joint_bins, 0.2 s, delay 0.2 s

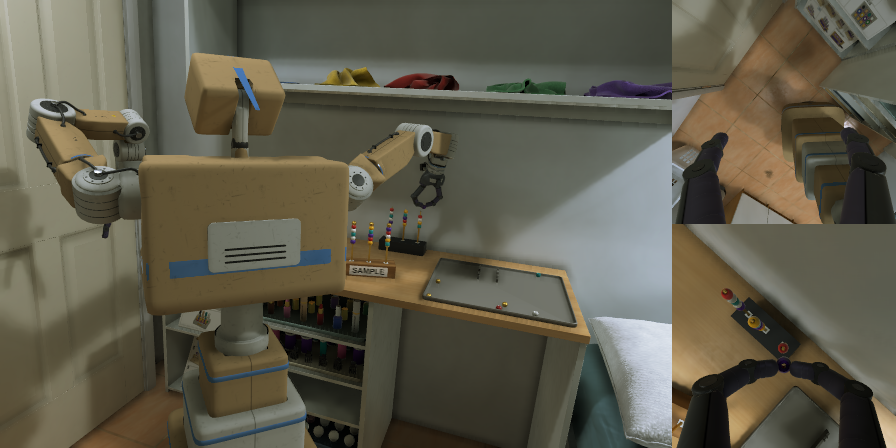R joints -31 127 -47 43 36 62 -119, 362 -751 180, 34 -2 -94, -7 -100 0, 11, tips 0 -14 130, 0 13 130. L joints 122 26 -105 98 -84 25 -110, 409 217 137, 0 0 -100, 0 -100 0, 126, tips 0 75 146, 0 -74 147. Torso joints 388. Base. Camera -984 233 521, 88 -41 -25, -41 -91 5

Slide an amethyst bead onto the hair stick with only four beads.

128 128 128 128 128 128 128 0 128 128 128 128 128 128 128 128 128 128 128 128 128 255 128 128 128 128 128 128 128 128 128 128
